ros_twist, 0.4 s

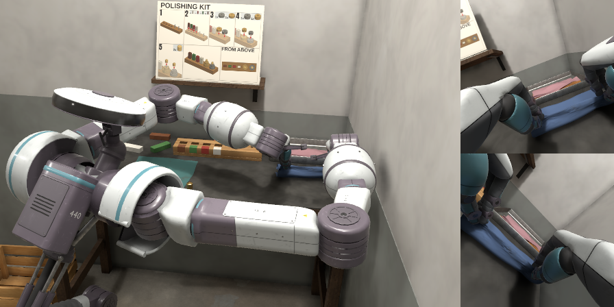R 845 -475 864, 40 -3 -92, 82 45 34, 0, tips 22 51 154, 30 70 156, 5 63 156. L 768 -309 870, 41 -5 -91, -82 -46 -34, 0, tips 18 -49 153, 30 -58 153, 6 -68 153. Base. Camera -586 -866 1582, 78 46 -43, 52 -85 3

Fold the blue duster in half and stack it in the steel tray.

right_twist: {linear: {x: -0.048, y: -0.022, z: -0.034}, angular: {x: 0.02, y: -0.05, z: 0.02}}
right_gripper: {position: 0.000}
right_thumb: {thumb_x: 0.000, thumb_y: 0.000, thumb_z: 0.000}
right_index: {index_x: 0.000, index_y: 0.000, index_z: 0.000}
right_middle: {middle_x: 0.000, middle_y: 0.000, middle_z: 0.000}
left_twist: {linear: {x: -0.049, y: -0.022, z: -0.044}, angular: {x: 0.01, y: -0.04, z: 0.01}}
left_gripper: {position: 0.000}
left_thumb: {thumb_x: 0.000, thumb_y: 0.000, thumb_z: 0.000}
left_index: {index_x: 0.000, index_y: 0.000, index_z: 0.000}
left_middle: {middle_x: 0.000, middle_y: 0.000, middle_z: 0.000}
cmd_vel: {linear: {x: 0.000, y: 0.000}, angular: {z: 0.000}}
